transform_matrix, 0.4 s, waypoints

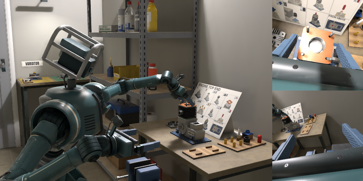R 403 -283 266, 63 77 -7, 77 -63 -9, 110. L 503 553 205, 53 41 -74, 61 -79 0, 92. Base. Camera 583 -1253 612, -20 96 -18, 98 21 -1
right matrix: 0.116 0.767 0.631 0.403 -0.005 -0.635 0.773 -0.283 0.993 -0.093 -0.070 0.266; gripper: 0.110
left matrix: 0.590 0.609 0.530 0.503 0.450 -0.793 0.410 0.553 0.671 -0.004 -0.742 0.205; gripper: 0.092
base: 0.000 0.000 0.000

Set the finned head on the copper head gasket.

right matrix: 0.116 0.767 0.631 0.402 -0.005 -0.635 0.773 -0.283 0.993 -0.093 -0.070 0.266
left matrix: 0.593 0.602 0.535 0.458 0.444 -0.799 0.406 0.550 0.671 -0.003 -0.741 0.247; gripper: 0.103
